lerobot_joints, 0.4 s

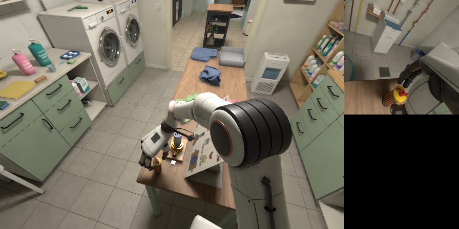R joints -46 33 100 18 77 -153, 314 443 99, 0 1 -100, -90 44 0, 56, tips 21 28 177, 34 105 178, 9 105 178, -14 57 94, -30 55 85. Torso joints 568. Camera 12 197 817, 62 33 -71, 47 -88 0
{"j1.pos": -46.2, "j2.pos": 33.3, "j3.pos": 99.9, "j4.pos": 17.7, "j5.pos": 77.3, "j6.pos": -152.7, "grip.pos": 41, "thumb_x.pos": 21.2, "thumb_y.pos": 27.6, "thumb_z.pos": 176.8, "index_x.pos": 33.5, "index_y.pos": 104.8, "index_z.pos": 178.1, "middle_x.pos": 8.6, "middle_y.pos": 105.1, "middle_z.pos": 177.7, "ring_x.pos": -14.0, "ring_y.pos": 57.4, "ring_z.pos": 93.6, "little_x.pos": -30.1, "little_y.pos": 55.3, "little_z.pos": 84.7, "t1.pos": 568.4}

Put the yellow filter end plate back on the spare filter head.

{"j1.pos": -46.2, "j2.pos": 33.4, "j3.pos": 99.7, "j4.pos": 17.8, "j5.pos": 77.3, "j6.pos": -152.6, "grip.pos": 34, "thumb_x.pos": 21.2, "thumb_y.pos": 33.6, "thumb_z.pos": 176.8, "index_x.pos": 33.5, "index_y.pos": 99.7, "index_z.pos": 178.1, "middle_x.pos": 8.6, "middle_y.pos": 100.1, "middle_z.pos": 177.7, "ring_x.pos": -14.1, "ring_y.pos": 57.5, "ring_z.pos": 93.8, "little_x.pos": -29.7, "little_y.pos": 55.3, "little_z.pos": 84.7, "t1.pos": 568.4}
